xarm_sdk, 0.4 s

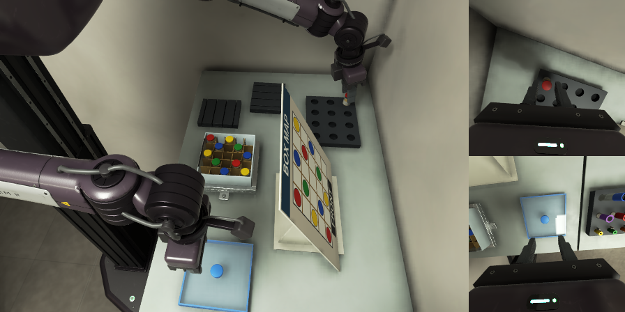R 276 -228 142, -1 0 -100, -1 -100 0, 46. L 607 297 54, 20 5 -98, 24 -97 0, 32. Base. Camera 392 -420 708, -11 58 -80, 99 11 -5
right.set_servo_cartesian([275.8, -227.8, 142.2, -179.8, 0.3, -0.4])
right.set_gripper_position(354)
left.set_servo_cartesian([607.4, 296.7, 53.9, 179.9, -11.6, 13.9])
left.set_gripper_position(251)
base.move(0.0, 0.0, 0.0)

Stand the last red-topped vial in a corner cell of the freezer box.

right.set_servo_cartesian([276.0, -227.8, 142.1, -179.8, 0.3, -0.4])
left.set_servo_cartesian([607.6, 296.2, 53.8, 179.9, -11.6, 13.9])
left.set_gripper_position(112)
base.move(-0.2, 0.1, 0.0)
